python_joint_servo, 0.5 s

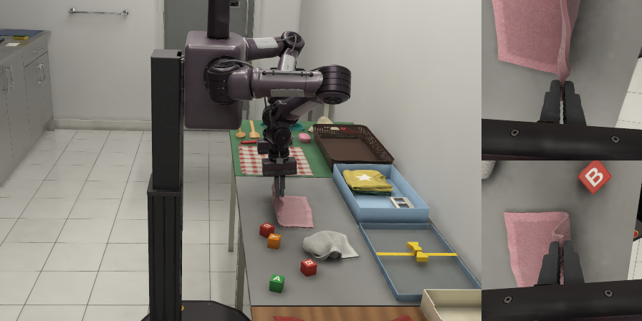R joints 97 17 -126 130 -60 -21 107, 275 -77 920, 9 0 -100, -100 0 -9, 4. L joints 95 31 -127 134 -61 -26 97, 275 127 920, 9 0 -100, -100 -1 -9, 4. Torso joints 826. Base. Camera 14 -1778 1705, 7 93 -37, 100 -6 4
right.servo_j([1.690, 0.289, -2.205, 2.269, -1.052, -0.368, 1.869])
right.gripper.move(0.004)
left.servo_j([1.653, 0.548, -2.225, 2.343, -1.069, -0.452, 1.689])
left.gripper.move(0.004)
torso.move(0.826)
base.move(0.000, 0.000, 0.000)

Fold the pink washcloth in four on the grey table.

right.servo_j([1.690, 0.380, -2.178, 2.139, -1.012, -0.115, 1.701])
right.gripper.move(0.000)
left.servo_j([1.675, 0.585, -2.186, 2.188, -1.059, -0.167, 1.481])
left.gripper.move(0.000)
